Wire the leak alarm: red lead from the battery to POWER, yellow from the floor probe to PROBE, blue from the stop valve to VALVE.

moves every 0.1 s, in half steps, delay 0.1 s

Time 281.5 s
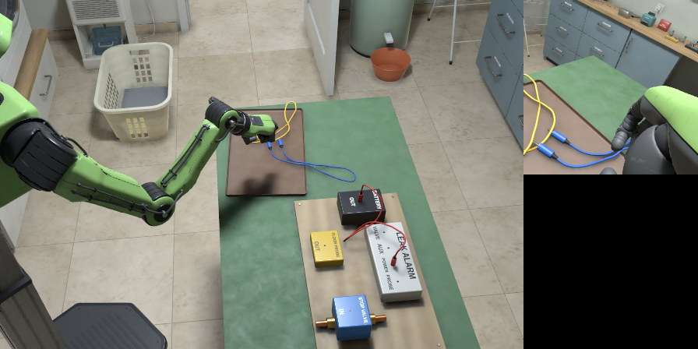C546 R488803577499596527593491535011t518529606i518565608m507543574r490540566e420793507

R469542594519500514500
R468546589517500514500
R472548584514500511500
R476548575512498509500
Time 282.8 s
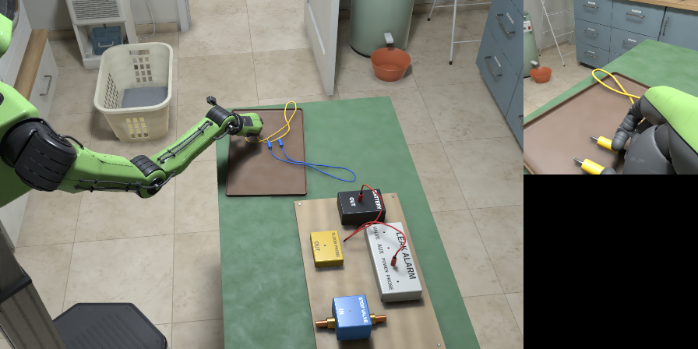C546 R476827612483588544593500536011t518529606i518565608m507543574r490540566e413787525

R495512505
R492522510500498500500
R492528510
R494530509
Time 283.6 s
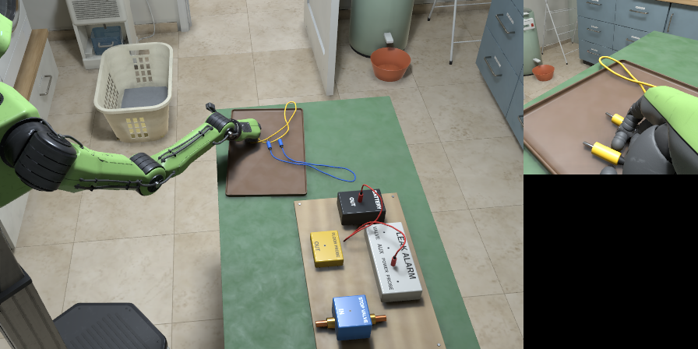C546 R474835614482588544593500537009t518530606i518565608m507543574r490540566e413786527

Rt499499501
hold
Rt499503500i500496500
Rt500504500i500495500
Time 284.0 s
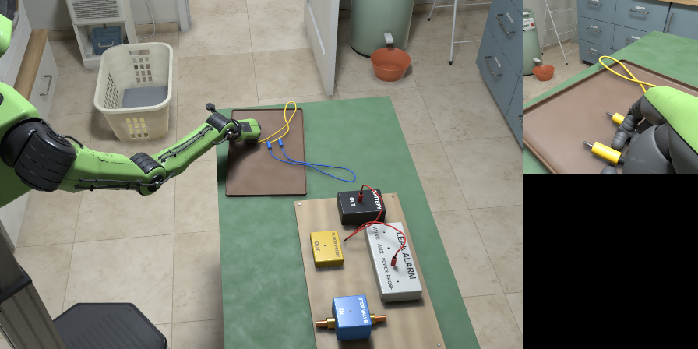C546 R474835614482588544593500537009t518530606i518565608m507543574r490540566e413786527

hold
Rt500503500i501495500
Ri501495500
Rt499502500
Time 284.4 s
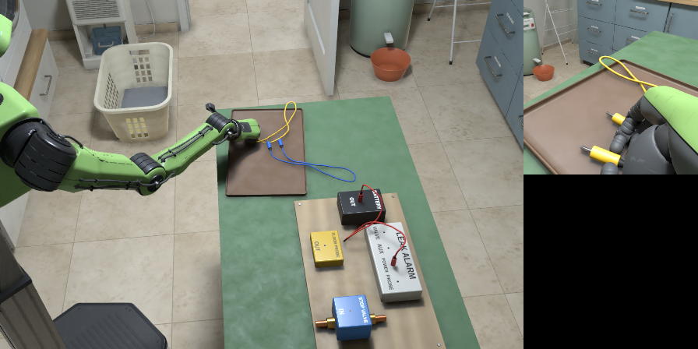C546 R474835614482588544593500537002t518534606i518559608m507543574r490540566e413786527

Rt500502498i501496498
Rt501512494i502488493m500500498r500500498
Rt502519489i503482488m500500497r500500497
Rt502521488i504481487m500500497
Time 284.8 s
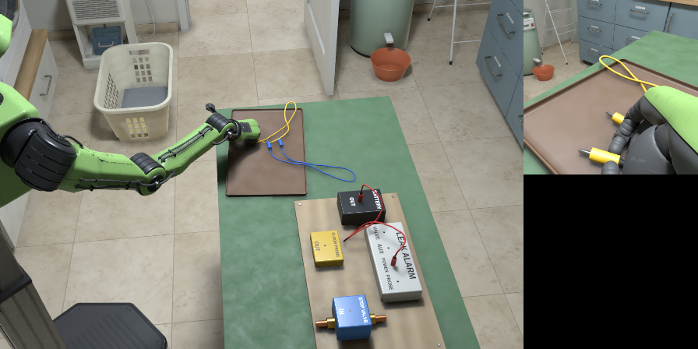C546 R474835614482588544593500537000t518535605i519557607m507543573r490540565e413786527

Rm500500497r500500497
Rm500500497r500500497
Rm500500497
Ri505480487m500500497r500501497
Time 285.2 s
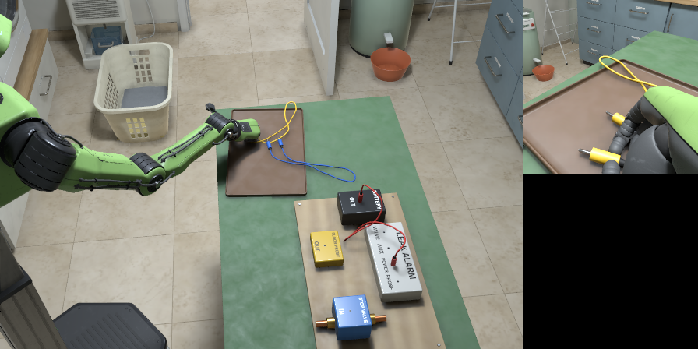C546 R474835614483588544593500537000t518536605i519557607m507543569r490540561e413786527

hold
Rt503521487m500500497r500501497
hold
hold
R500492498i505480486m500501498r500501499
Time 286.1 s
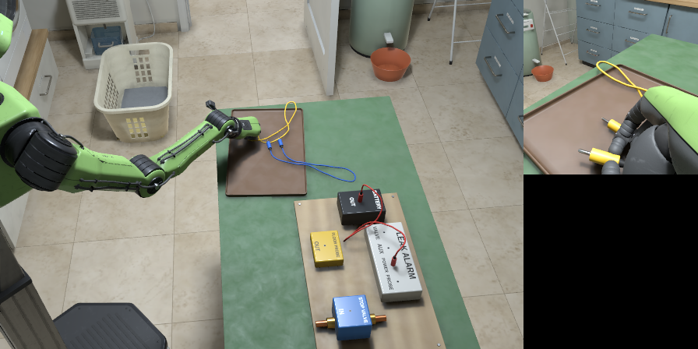C546 R475830612483588544593500536000t517536606i518556608m507544563r490542556e412787525

R529442441491496486500t502512494i503487493m500501499r500501499
R534448428486494481500t502515492i500485491
R538450420484492478500t504517489i499484489m500500501r500500501
R537454416480492477500t504519488i504482488
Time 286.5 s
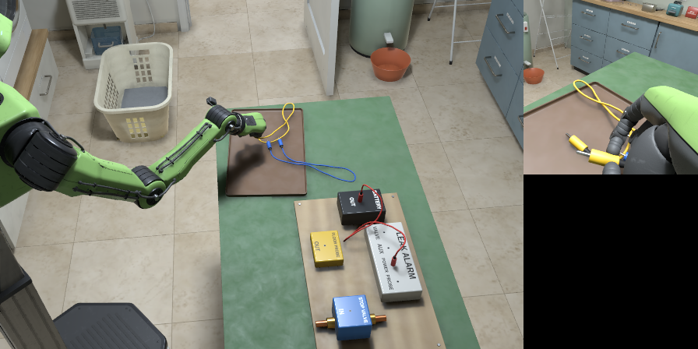C546 R481818599491592538592493538000t517535606i519556608m507546562r490544555e413791518

R539458416479490475500t504521486i504481486
R538466418477490475500t504522485i505480485
R537470424477488475500t503520487i504481487
R534474428477488475500t503516490i504485490m500500499r500500499
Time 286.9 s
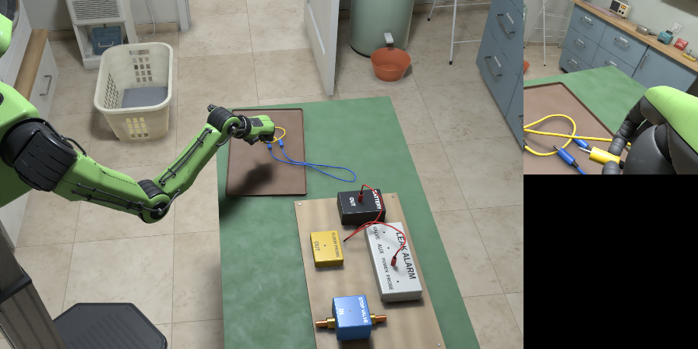C546 R490809581507597524587483547000t517536606i519556608m507545562r490543556e417794509

R534476430475488474500t502512494i502489494
R533480432475488476500t502510494i502490494
R531482433475488476500
R530484435475488476500t502511494m500500501r500500501
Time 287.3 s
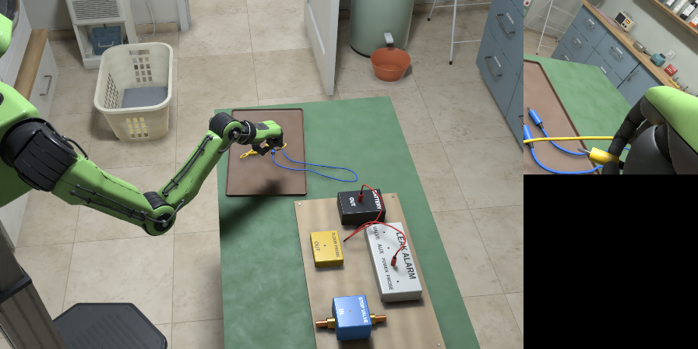C546 R498804565524597507578476558000t517535606i518556608m507545561r490543555e422795499

R530486437475488476500
R530486439474490478500
R528486438474490478500
R528490438472490478500
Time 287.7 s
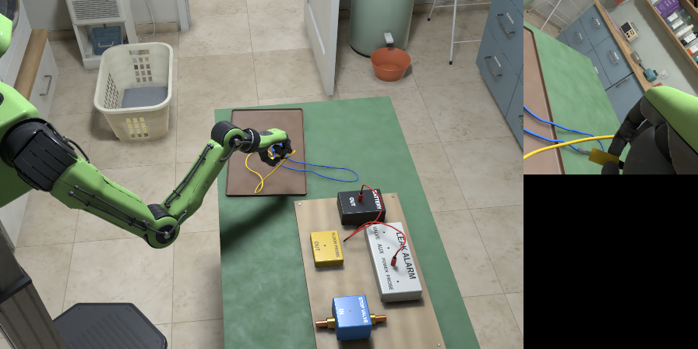C546 R505800550541591492568476569000t518535606i519556608m507545562r490543556e425795489

R528492438472490478500
R530492437472490480500
R530492437472490480500
R530494435472490480500
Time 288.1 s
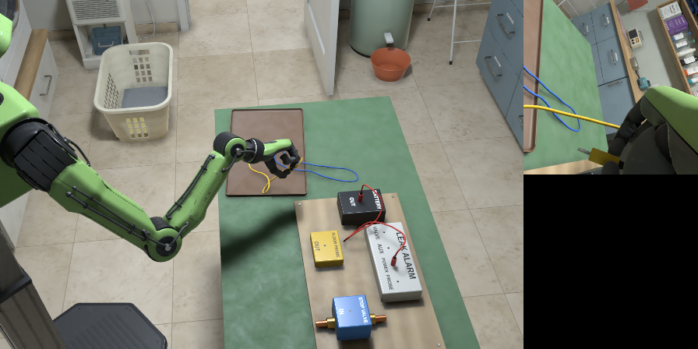C546 R512798536557579478558481579000t518535606i519556608m507545562r490544556e427794478

R531496433470490479500
R532500429470490479500
R533504425472492480500
R536508420472492480500
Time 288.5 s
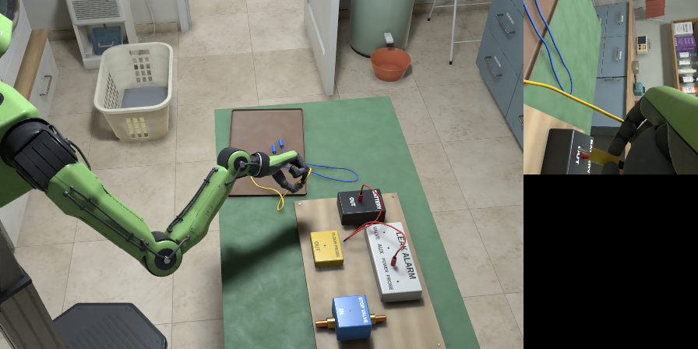C546 R519797521570563467549491587000t518535606i519556608m507545562r490544556e429792465

R538514418473490482500
R538524420481494486500
R534532430492498492500
R526538446
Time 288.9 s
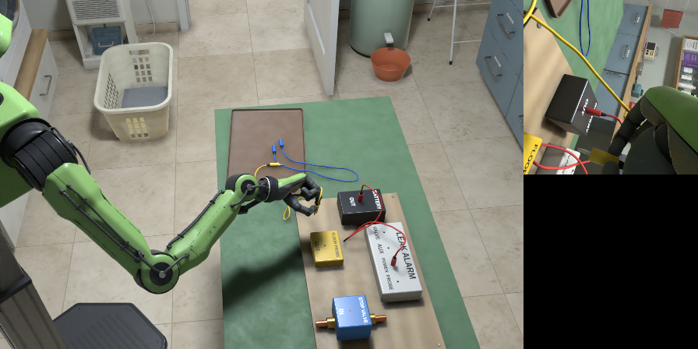C546 R528800503580546461543502590000t518535606i519556608m507545562r490544556e430786449

R519542461500500500500
R511540478500500502500
R504534491500498502500
R500520498
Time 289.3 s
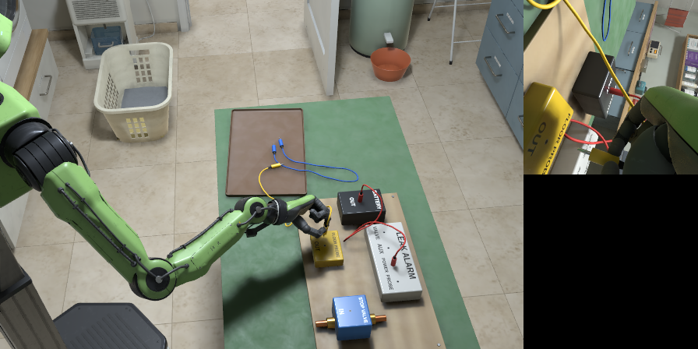C546 R532808494580545461543502590000t518535606i519556608m507545562r490544556e429784443

hold
hold
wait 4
R498498502
hold
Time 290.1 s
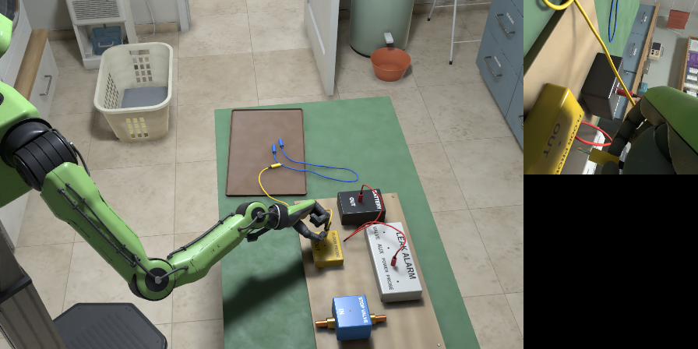C546 R532811494580546462542502591000t518535606i519556608m507545562r490544556e428784444

hold
R500500500
R500502500
R502510500500496498500
R504518501499492496500
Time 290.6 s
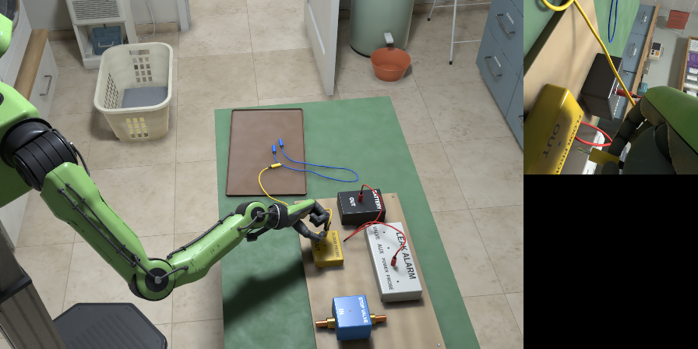C546 R532811494580546462542502591000t518535606i519556608m507545562r490544556e428784444

R504518499499492496500
R502514498500494498500
R500512500
R498510500500498500500
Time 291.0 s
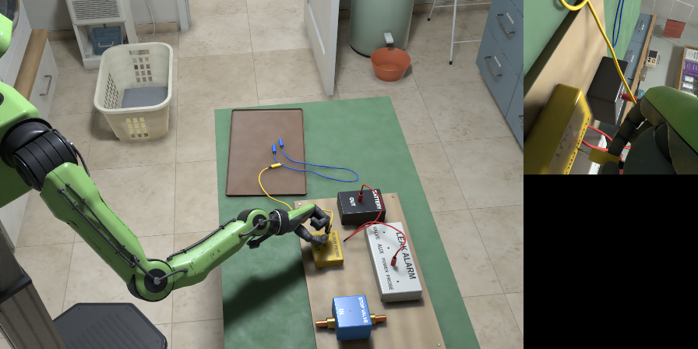C546 R533814494583544466537502593000t518535606i519556608m507545562r490544556e427785444

R500508500
R500508500
R500506502
R498506500500498500500
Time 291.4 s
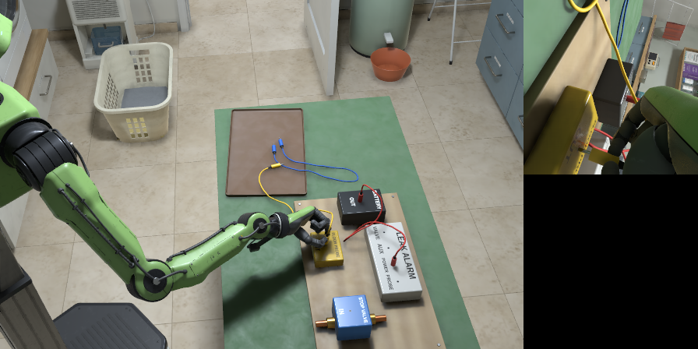C546 R533816494584544467536502593000t518535606i519556608m507545562r490544556e427786444

R496508499
R494510499500498500500
Rt502513493i502488493
Rt503515492i503486491
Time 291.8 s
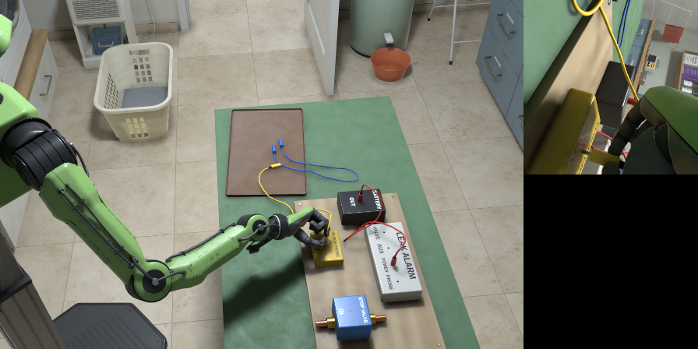C546 R532817494584544468535501594001t517535606i519556608m507545562r490544556e426786444

Rt502517490i502483488
Rt503519489i501481486
Rt504521487i504479484
Rt505522486
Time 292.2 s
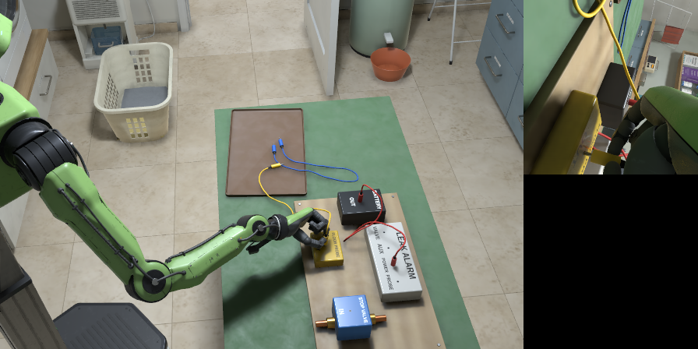C546 R532818494584544468534501594000t516536606i519557609m507545562r490544556e426786443

hold
R500504498
hold
R499508496
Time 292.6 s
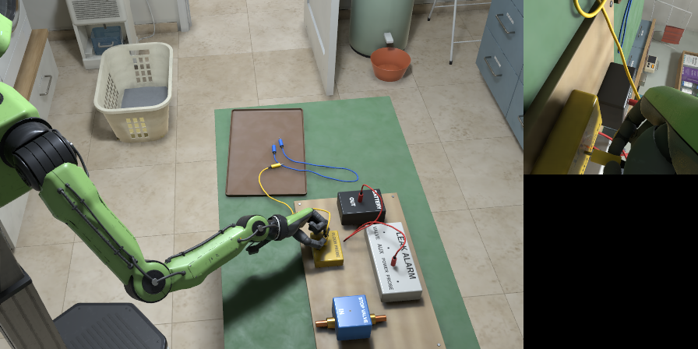C546 R532818494584544468534501594000t516536606i518557609m507545562r490544556e426786443

R501514496500498500500
R501520494
R501524494
R501526496498500502500
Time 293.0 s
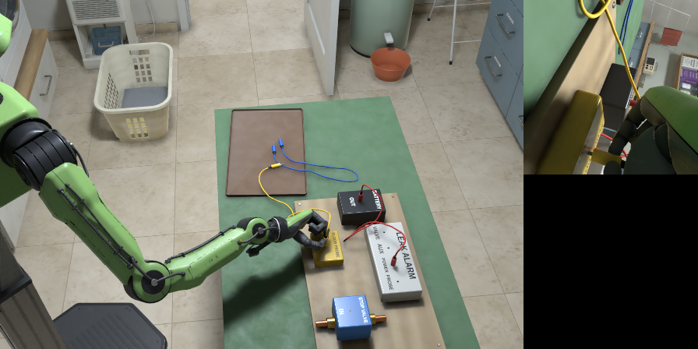C546 R532819494585543470533501594000t516537606i518557609m507545562r490544556e426786443

R501524494
hold
hold
R501508494
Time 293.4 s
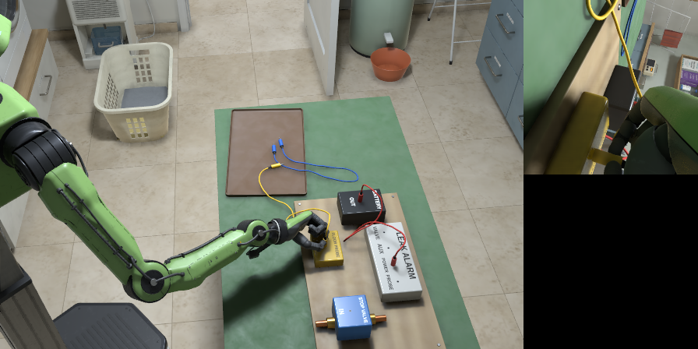C546 R532820494585543470532501595000t515537606i518557609m507545562r490544556e426786444

R501502494
R503498495500502502500
R501494496
hold
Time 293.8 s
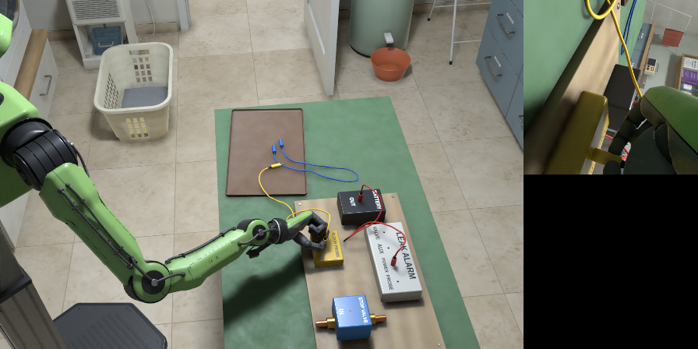C546 R532820494585544470533501594000t517537606i518557609m507545562r490544556e426786443

hold
hold
R500500498t501511494i502488493
Rt499500500i500499500
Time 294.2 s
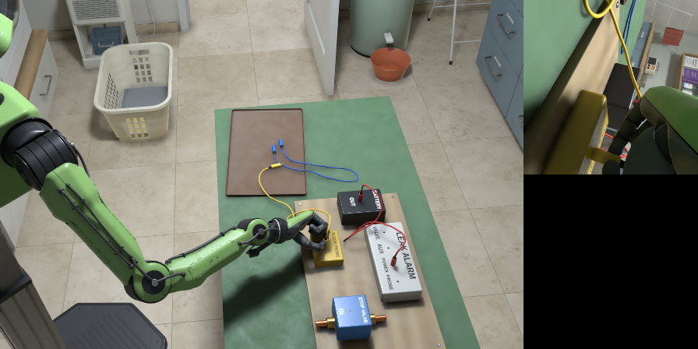C546 R532820494584544469534501594000t517537606i518557609m507545562r490544556e426786443

R500502498t500498500i500501500
Rt500497500i500503500
Rt501496500i500503500
Rt500492501i499508499m500499503r500499502
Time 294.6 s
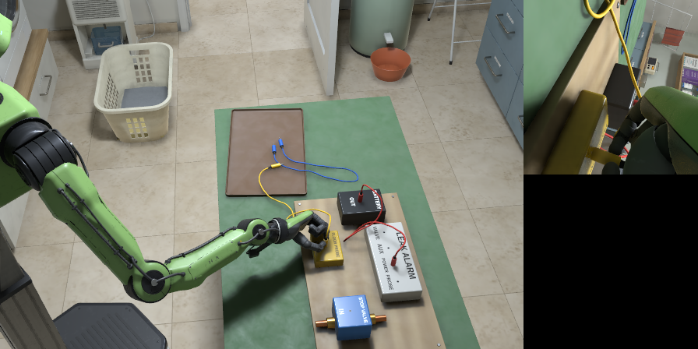C546 R532820494585544469534501594003t517534606i518559609m507545562r490544556e426786444

Rt500493500i499509498m500498507r500499505
Rt500496500i499506499m500498507r500499505
Ri500501500m500499507r500499505
R491494502m499500505r500499505
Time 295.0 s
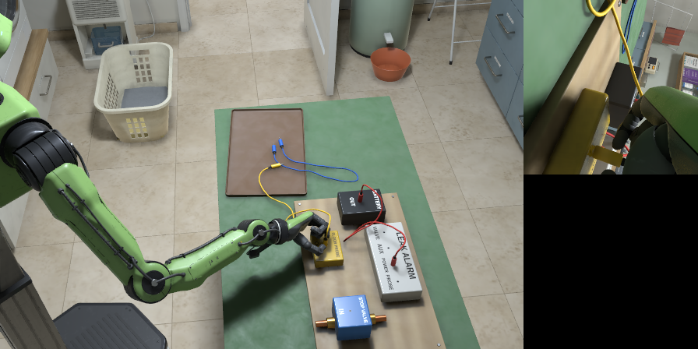C546 R532820493584544469534502594014t517527606i517568607m507543568r490542560e426786443

R480484508r500498504
R463476508499498504500r500499503
R450472505499498504500m500500501
R436470502499498506500
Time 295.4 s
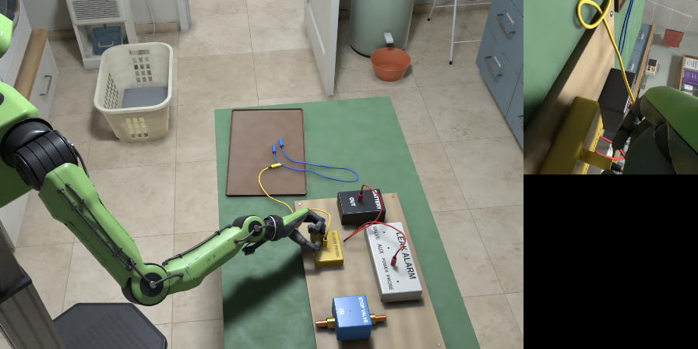C546 R528817494584545470533502594013t517527606i517567608m506543573r490540565e425785440

R422470500498498510500
R413464495497500512500
R411458495497504512500
R422444501500506508500
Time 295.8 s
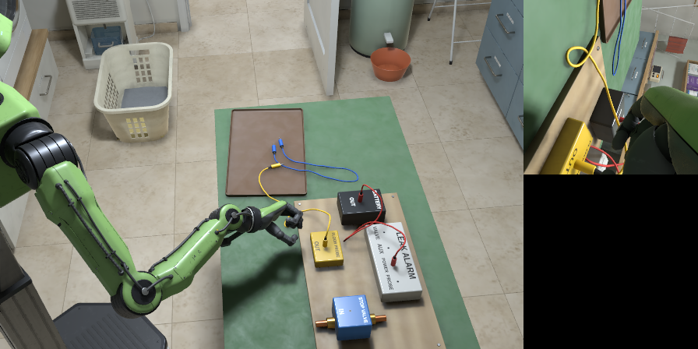C546 R512810494582549470532505595013t517527606i517567608m506543574r490541566e423776427

R439428509503508503500
R459424528507508495500
R478428553508506492500
R489444569506506493500
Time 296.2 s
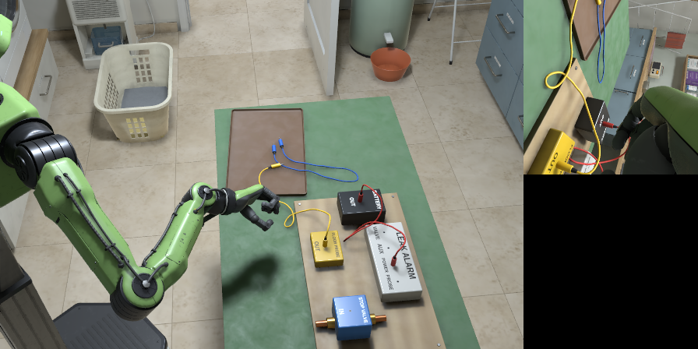C546 R498796497579552468536504593013t517527606i517567608m506543574r490541566e427765422

R491462578502506502500
R490474584498504510500
R487484589499498516500
R482490590500492518500
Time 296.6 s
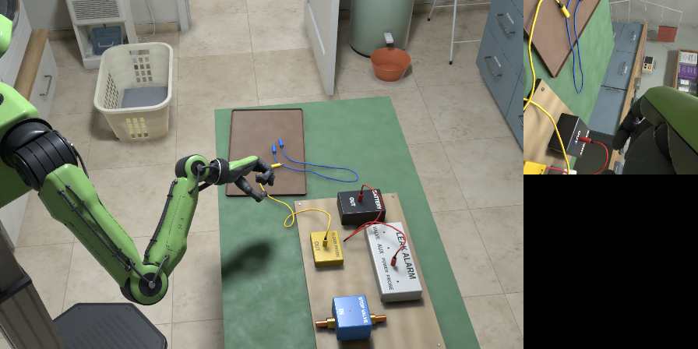C546 R496787513577553465540502592013t517527606i517567608m506543574r490541566e423790448

R482494584501490516500
R482498574503488513500
R482496564504490509500
R485496550505492507500
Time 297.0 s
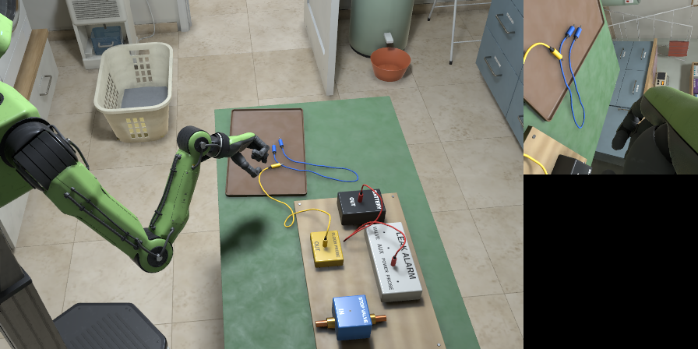C546 R492786532572563471533506594013t517527606i517567608m506543574r490541566e421798476

R492496529
R498500510502498500500
R500500502
hold
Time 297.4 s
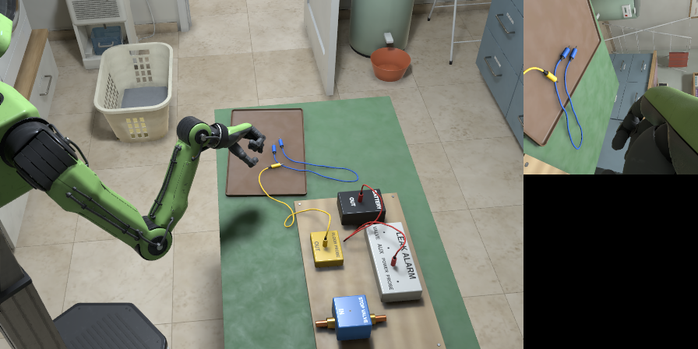C546 R490785539571565475529505596013t517527606i517567608m506543574r490541566e420799484

B502500498
B511500488
B526499472
R506504501 B537499461
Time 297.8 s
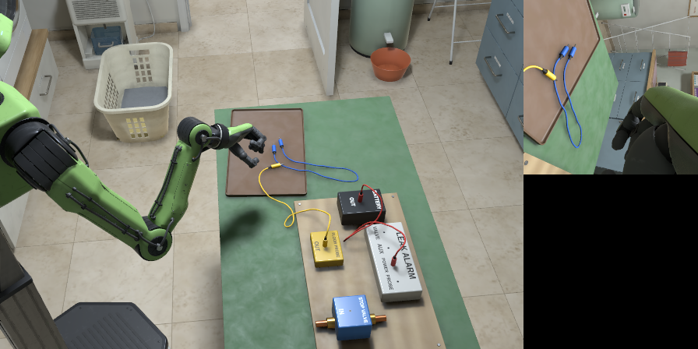C546 R491785537571565474530504595013t517527606i517567608m506543574r490541566e421799484

B538499462
B529499471
R494496495500500500500 B514500486
R490492495
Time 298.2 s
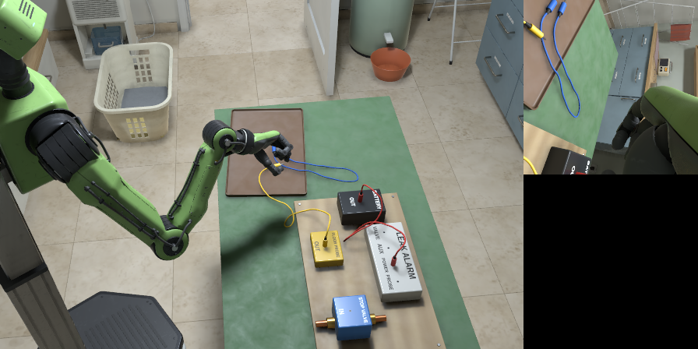C546 R508786530567566466541505591013t517527606i517567608m506543574r490541566e430799484

hold
hold
R504504502
hold
